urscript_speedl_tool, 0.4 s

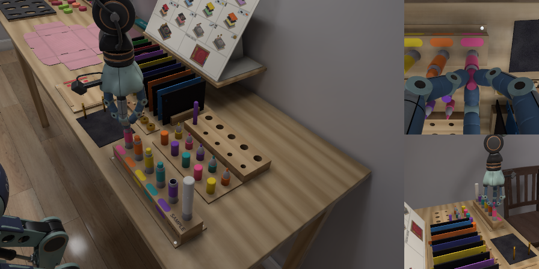R -147 442 563, 0 100 -1, -12 1 99, 7, tips 0 -12 146, 10 5 146, -10 6 146. Base. Camera 559, 4 64 76, 100 -6 0

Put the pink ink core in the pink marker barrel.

speedl(in_tool([0.000, 0.001, 0.029, 0.00, 0.00, 0.00]), a=5)
rq_move(255)
set_thumb([0.000, -0.011, 0.007])
set_index([0.016, 0.009, 0.010])
set_middle([-0.015, 0.007, 0.011])
set_base([0.000, 0.000, 0.000])
